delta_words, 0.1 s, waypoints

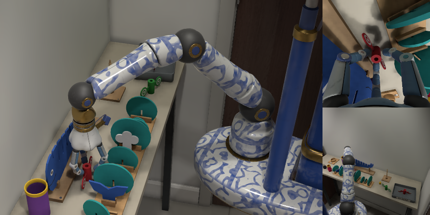R -180 1085 1149, 0 100 0, 40 0 -92, 35, tips 0 -25 147, 22 13 147, -22 13 147. Base. Camera 1135, 2 60 80, 100 -3 0

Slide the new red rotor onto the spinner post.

R right 0 close 12t500505500i495497500m505497500 B500500500
